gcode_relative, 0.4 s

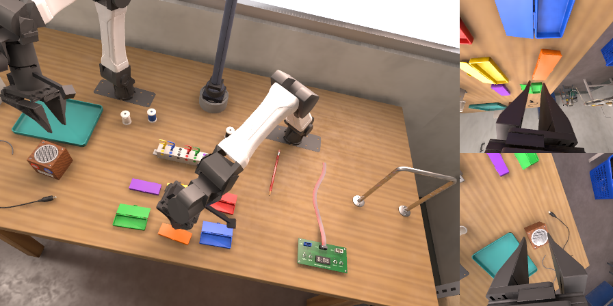R 359 -320 192, 35 12 -93, 92 -22 32, 40. L 470 19 47, 13 -55 -83, 98 -6 19, 22. Camera 729 105 843, -54 0 -84, -21 97 14

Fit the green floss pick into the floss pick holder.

T2 G91 G1 X-91.1 Y-8.1 Z40.3 A3.2 B4.5 C2.5 S18.1
